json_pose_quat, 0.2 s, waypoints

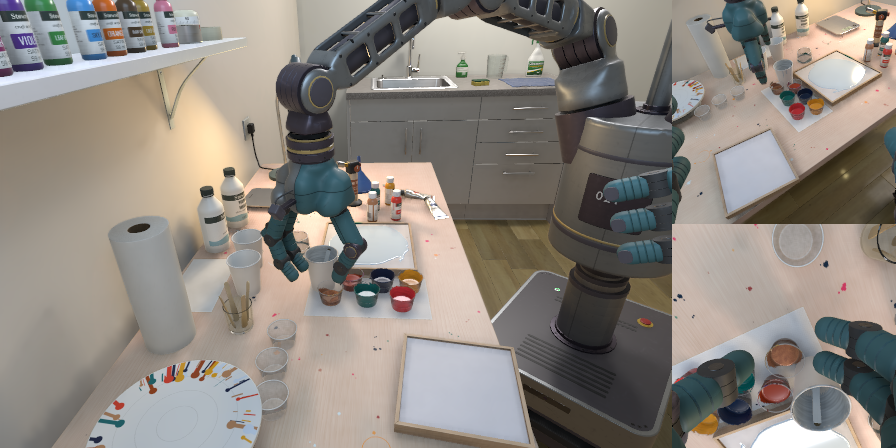R 896 -357 118, -2 -1 -100, 24 -97 0, 59, tips 0 -45 232, 37 42 235, 0 42 235, -37 164 207. L 725 104 336, 17 -90 -41, -98 -12 -16, 202, tips 0 120 232, 37 -117 234, 0 -117 234, -37 -117 234. Camera 1355 162 571, -62 -63 -46, -70 72 -4
{"right": {"position": [0.896, -0.357, 0.118], "rotation": [0.004, 0.992, 0.122, -0.010], "gripper": 0.059, "thumb": [0.000, -0.045, 0.232], "index": [0.037, 0.042, 0.235], "middle": [0.000, 0.042, 0.235], "ring": [-0.037, 0.164, 0.207]}, "left": {"position": [0.725, 0.104, 0.336], "rotation": [0.309, 0.598, -0.588, 0.448], "gripper": 0.202, "thumb": [0.000, 0.120, 0.232], "index": [0.037, -0.117, 0.234], "middle": [0.000, -0.117, 0.234], "ring": [-0.037, -0.117, 0.234]}}

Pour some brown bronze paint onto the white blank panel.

{"right": {"position": [0.895, -0.358, 0.119], "gripper": 0.060, "index": [0.037, 0.043, 0.235], "middle": [0.000, 0.043, 0.235], "ring": [-0.037, 0.164, 0.206]}, "left": {"position": [0.724, 0.103, 0.339]}}
